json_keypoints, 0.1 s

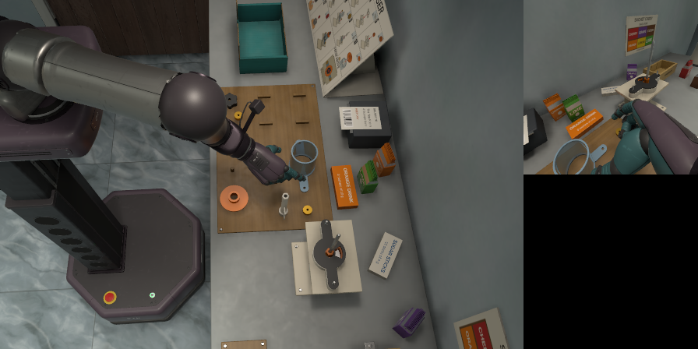R 555 -24 146, 54 33 -78, 54 -84 1, 59, tips 15 -4 124, 15 97 125, 6 44 74, -10 40 66, -22 39 60. Base. Camera 437 -541 1163, 4 43 -90, 100 -6 1
{"arm": {"points": [491.0, -63.7, 239.6, 534.4, 9.2, 146.1, 576.6, -57.4, 146.9], "thumb": [14.5, -3.5, 124.2], "index": [15.2, 97.1, 125.2], "middle": [6.4, 43.6, 74.1], "ring": [-10.1, 40.0, 65.9], "little": [-21.7, 38.6, 59.8]}, "base": [0.0, 0.0, 0.000]}

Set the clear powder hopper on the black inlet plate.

{"arm": {"points": [498.8, -21.4, 223.3, 547.0, 50.3, 131.2, 586.1, -18.5, 132.0], "thumb": [14.6, -4.4, 124.2], "index": [15.3, 97.1, 125.2], "middle": [6.5, 43.2, 73.7], "ring": [-10.2, 40.0, 65.7], "little": [-21.2, 39.1, 59.5]}, "base": [-0.2, -0.2, 0.000]}
